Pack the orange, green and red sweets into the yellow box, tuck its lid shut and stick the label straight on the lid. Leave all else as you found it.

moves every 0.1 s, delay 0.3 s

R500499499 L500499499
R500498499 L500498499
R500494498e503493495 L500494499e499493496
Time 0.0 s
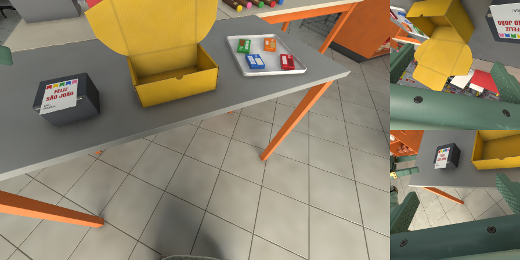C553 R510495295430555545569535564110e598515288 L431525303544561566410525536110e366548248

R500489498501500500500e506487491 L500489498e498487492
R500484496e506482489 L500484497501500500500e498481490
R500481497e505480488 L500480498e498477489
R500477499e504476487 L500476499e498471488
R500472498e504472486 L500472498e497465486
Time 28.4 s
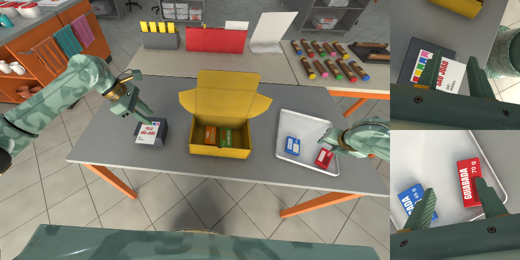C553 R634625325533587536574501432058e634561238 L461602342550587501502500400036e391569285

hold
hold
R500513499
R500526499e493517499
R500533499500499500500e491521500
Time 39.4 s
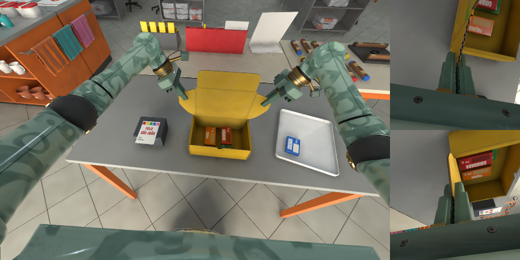C553 R569602360451587506488500401002e599571286 L493603369550587494488500401002e433562309

R498499493500519500500e509515482 L500499493500482500500
R498499493500521500500 L501499492500480500500
R497499493500520500500 L501499492500479499500
R497499493500520500500 L502499492500479500500
R496499493500520500500 L503499493499480500500
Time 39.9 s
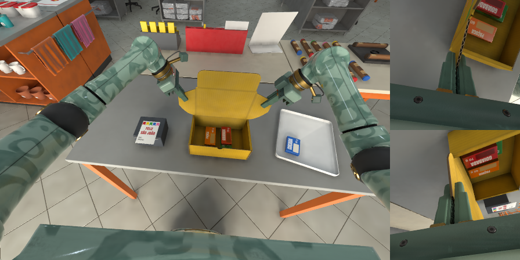C553 R568602359453587516468500405002e602576280 L493602367550587504507500400002e426566306

R496499494500520500500 L503499493499480500500
R495499494500520500500 L503500493500480500500
R494499494500520500500 L504500493500480500500
R494499495500520500500e498507494 L505499493499480500500e502505498
R494499496499520500500e495507496 L506499494499480500500e505505499
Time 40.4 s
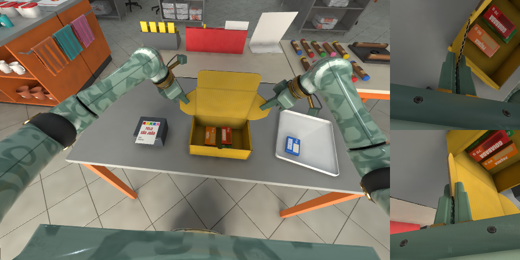C553 R567602355462586532436500423002e606580272 L494602364545587522543500410002e419569302

R493500496499520500500 L506500494499480500500
R493500496500520500500 L506500494500480500500
R493499496500520500500 L506500494500480500500
R492499496501520500500 L507500494500481500500
R492500496502519500500 L507500495501481499500
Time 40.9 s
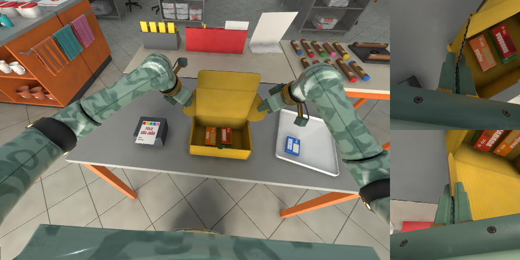C553 R564602353476587544412500452002e606584269 L496602361534587537573500432002e419571301

R492501496503519500500 L507501494503481499500
R491501495504518500500 L507501493504481499500
R491501495505518500500 L507502492505482498500
R491502494507518500500 L507503492507483497500
R492505491511515500500 L506505490510485496500
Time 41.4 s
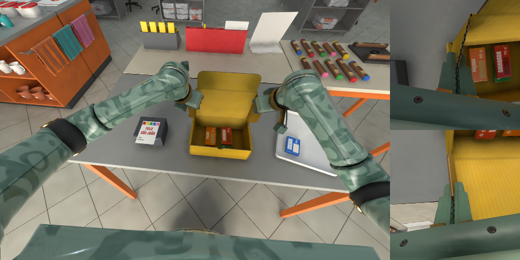C553 R560602351494585552401500487002e602587269 L499603358519585549593501463002e425573301

R493506489514511500500 L505506487514488496500
R495509487517506499500 L503509485517494497500
R496511486519502498500 L501511485519499497500
R497513486520499497500 L500513485520501497500e486513486
R497513487520499496500 L500514486520501497500e488511487
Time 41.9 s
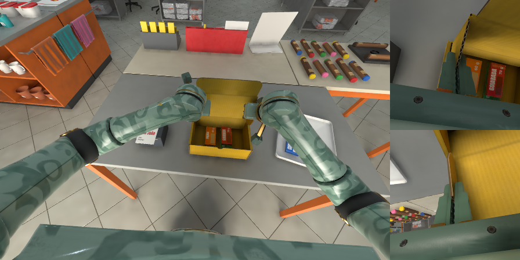C553 R557604348509577563401499516002e596594264 L501604355506577564600499491002e431580298

R497514488519499496500 L500515487519501498500e491511487
R497514489517499496500 L500515488518501498500e494510488
R497510493511499497500 L501510492512501499500
hold
hold
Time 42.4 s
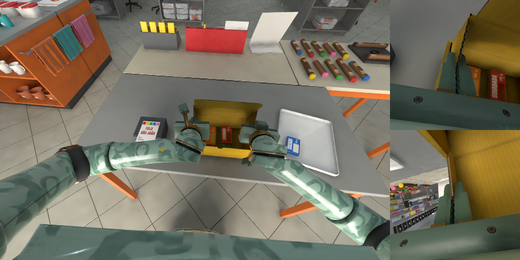C553 R556610341515546587402495519002e603597248 L501611348507547588600496494002e426588291

hold
L502499498500502500518
L502497496501503501536
R500500500 L499492491503509505500
L496486486504516509500
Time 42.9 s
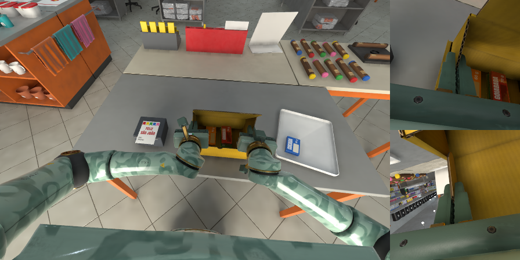C553 R556613339516537592402495519002e604597245 L501613346507538592600495494002e425589288

L494484484505520511500
L495484485506521511500e468470512
L496485486506522511500
L496485486505522511500
L497484486505521511500
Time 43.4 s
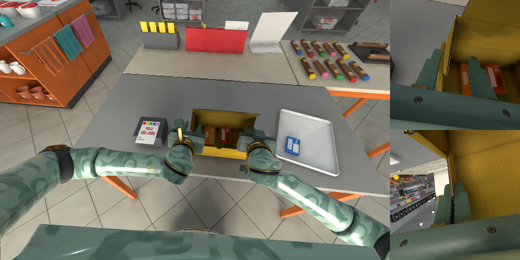C553 R555613339515538591402496518002e604597245 L500608340522535591597506475038e416584291

L499484486506521511500e477464507
L501484486506521511500e481463507
L502483485506521512500
R500499500501500500500 L504482484505521512500
L505482484505522511500
